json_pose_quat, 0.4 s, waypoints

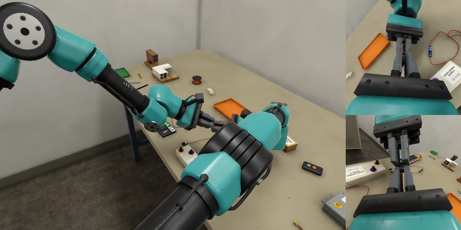R 753 -171 95, -24 97 -1, 84 21 50, 9. L 733 -153 120, 45 -75 -49, -85 -18 -50, 10. Camera 165 -393 600, 67 45 -59, 54 -84 -4
{"right": {"position": [0.753, -0.171, 0.095], "rotation": [0.422, -0.280, -0.654, -0.562], "gripper": 0.009}, "left": {"position": [0.733, -0.153, 0.120], "rotation": [0.103, 0.588, -0.633, 0.493], "gripper": 0.010}}

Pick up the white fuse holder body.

{"right": {"position": [0.752, -0.171, 0.095], "gripper": 0.000}, "left": {"gripper": 0.021}}
